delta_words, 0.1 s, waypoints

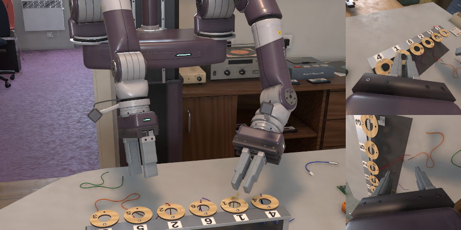R -67 421 786, 13 93 -34, -53 35 77, 60. L 136 414 716, -45 55 -71, -85 0 53, 14. Base. Camera 1303, 0 35 94, 100 0 0

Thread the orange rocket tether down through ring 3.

R left 6 down 8 near 1 tipaway 7 cw 16 tipright 3 L right 1 B500500500
